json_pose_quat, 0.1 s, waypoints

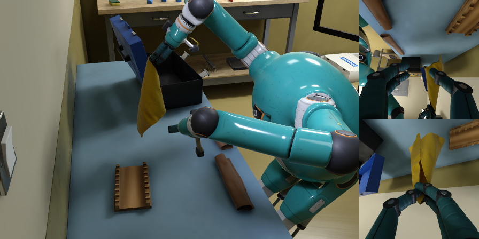R 524 -40 352, 53 -35 -77, 40 91 -14, 0, tips 0 -2 144, 12 -1 146, -12 3 148. L 467 165 205, -1 -82 -57, 100 -2 1, 40, tips 0 29 145, 12 -28 146, -12 -28 146. Base. Camera 688 1076 788, -18 -84 -51, -98 21 0
{"right": {"position": [0.524, -0.040, 0.352], "rotation": [0.311, 0.170, 0.925, -0.135], "gripper": 0.000, "thumb": [0.000, -0.002, 0.144], "index": [0.012, -0.001, 0.146], "middle": [-0.012, 0.003, 0.148]}, "left": {"position": [0.467, 0.165, 0.205], "rotation": [0.327, 0.633, 0.620, -0.329], "gripper": 0.040, "thumb": [0.000, 0.029, 0.145], "index": [0.012, -0.028, 0.146], "middle": [-0.012, -0.028, 0.146]}, "base": [0.000, 0.000, 0.000]}

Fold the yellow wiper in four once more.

{"right": {"position": [0.523, -0.040, 0.353], "rotation": [0.313, 0.218, 0.917, -0.119], "thumb": [0.000, 0.017, 0.133], "index": [0.012, -0.015, 0.138], "middle": [-0.012, -0.016, 0.137]}, "left": {"position": [0.468, 0.166, 0.205], "rotation": [0.325, 0.634, 0.620, -0.329], "thumb": [0.000, 0.029, 0.146], "index": [0.012, -0.029, 0.146], "middle": [-0.012, -0.028, 0.147]}}
